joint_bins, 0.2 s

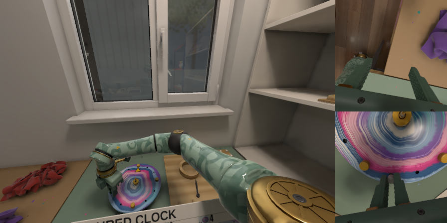R joints 88 30 -88 82 -132 101 99, 566 -166 69, 0 0 -100, -98 -20 0, 12. L joints 92 44 -72 79 125 -124 -52, 585 306 182, 0 0 -100, 78 -63 -1, 70. Torso joints 259. Base. Camera 162 -70 574, 62 -70 -35, -75 -66 0

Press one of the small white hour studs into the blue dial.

125 127 128 126 127 125 128 15 128 128 128 128 128 128 128 163 128 128 128 128
